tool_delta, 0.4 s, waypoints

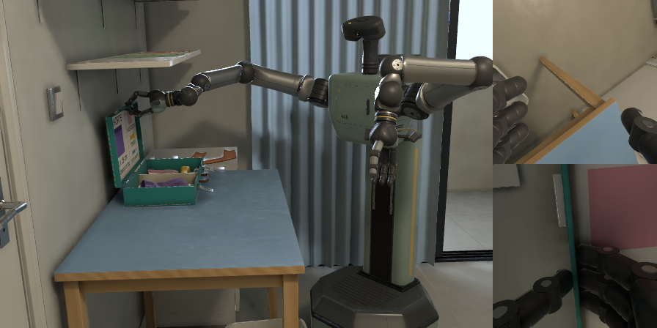R -465 251 2021, -99 13 -1, 13 99 0, 0, tips 0 -9 144, 23 9 146, 0 9 145, -23 9 145. L 349 381 1366, -20 90 -39, -45 -44 -78, 81, tips 0 50 145, 23 -49 147, 0 -49 146, -23 -49 147. Base. Camera 1352, -1 24 97, 100 3 0

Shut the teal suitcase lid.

R500504468498500500499t500508497i500497499m500497499r500499500 L500500500500500500501t500501500i500500500m500500500r500500500 B500500500
